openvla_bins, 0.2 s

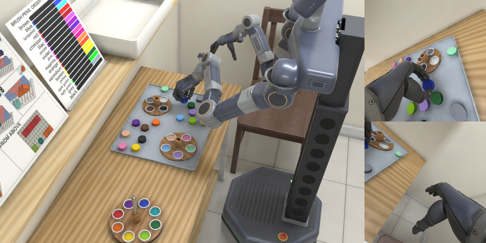R 207 -328 2117, 0 72 69, -95 -22 22, 96, tips 15 -12 123, 21 106 124, 4 106 125, -13 107 122, -28 104 102. L 10 -112 1973, 0 72 70, 99 -8 9, 27, tips 15 -26 124, 24 -68 125, 6 -68 125, -9 -40 58, -21 -39 53. Base. Camera 1357, 0 -72 -70

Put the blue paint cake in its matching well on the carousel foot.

128 128 128 128 128 128 255 128 128 128 128 128 128 128 128 128 128 128 128 128 128 128 116 153 100 129 124 124 32 128 128 128 128 128 128 128 128 128 128 128 128 128 128 128 128 128 128
